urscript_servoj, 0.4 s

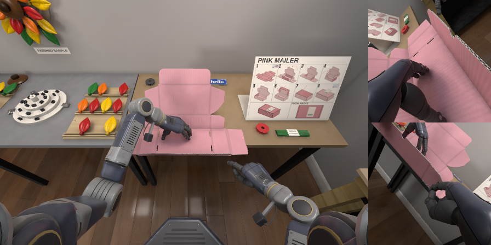R joints 14 -33 19 119 63 -61 -72, 322 -219 807, 30 15 -94, 85 41 34, 0, tips 33 78 94, 29 110 122, 5 40 64, -9 38 59, -22 38 54. L joints 8 31 -25 75 47 -87 -70, 497 38 815, 8 -1 -100, -3 100 -2, 96, tips 15 12 123, 21 -106 124, 4 -107 125, -13 -106 122, -28 -104 102. Torso joints 578. Base. Head 0 52. Camera 105 1 1432, 61 0 -79, 0 -100 0
servoj([0.2529, -0.5692, 0.3290, 2.0749, 1.1002, -1.0731, -1.2653]) # right
rq_move(255) # right
set_thumb([0.033, 0.078, 0.094]) # right
set_index([0.029, 0.110, 0.122]) # right
set_middle([0.005, 0.040, 0.064]) # right
set_ring([-0.009, 0.038, 0.059]) # right
set_little([-0.022, 0.038, 0.054]) # right
servoj([0.1467, 0.5456, -0.4318, 1.3058, 0.8283, -1.5115, -1.2284]) # left
rq_move(0) # left
set_thumb([0.015, 0.012, 0.123]) # left
set_index([0.021, -0.106, 0.124]) # left
set_middle([0.004, -0.107, 0.125]) # left
set_ring([-0.013, -0.106, 0.122]) # left
set_little([-0.028, -0.104, 0.102]) # left
set_torso([0.578])
set_base([0.000, 0.000, 0.0000])
set_head([0.0010, 0.9090])

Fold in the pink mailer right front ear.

servoj([0.1404, -0.2217, 0.4290, 1.9591, 0.9718, -1.3830, -1.1943]) # right
set_index([0.029, 0.110, 0.121]) # right
set_middle([0.006, 0.040, 0.064]) # right
set_little([-0.022, 0.037, 0.054]) # right
servoj([0.1418, 0.5479, -0.4378, 1.2947, 0.8146, -1.5084, -1.2216]) # left
rq_move(2) # left
set_thumb([0.016, 0.012, 0.123]) # left
set_middle([0.003, -0.106, 0.126]) # left
set_base([0.000, 0.000, 0.0001])
set_head([0.0020, 0.9088])
